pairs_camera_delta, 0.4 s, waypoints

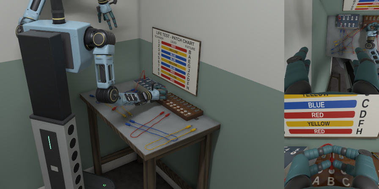R 154 -25 1829, 81 -23 54, 58 34 -74, 0, tips 19 -4 110, 19 6 110, -19 9 108, -19 -9 108. L -215 -446 1766, 11 75 66, 59 48 -64, 112, tips 19 66 131, 19 -66 131, -19 -66 131, -19 66 131. Base. Camera 853, -2 -90 -43

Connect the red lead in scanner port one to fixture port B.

R: position x=+0 y=+11 z=+5 rotation rx=-0.6 ry=-0.2 rz=-0.3 thumb thumb_x=+0 thumb_y=+13 thumb_z=-12 index index_x=+0 index_y=-19 index_z=-18 middle middle_x=+0 middle_y=-16 middle_z=-15 ring ring_x=+0 ring_y=+16 ring_z=-14 | L: position x=-1 y=+0 z=+0 | base forward=+0 left=+0 turn_left=+0.0
